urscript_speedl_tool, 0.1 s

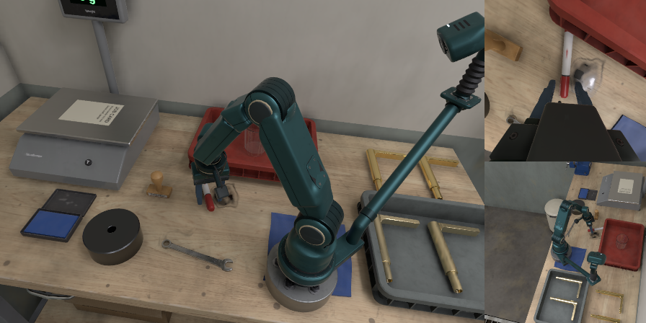R -51 618 529, -4 99 17, 96 0 26, 40. Camera 641, 4 68 74, 100 -5 0

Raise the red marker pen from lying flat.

speedl(in_tool([0.000, 0.000, 0.000, 0.00, 0.00, 0.00]), a=5)
rq_move(128)
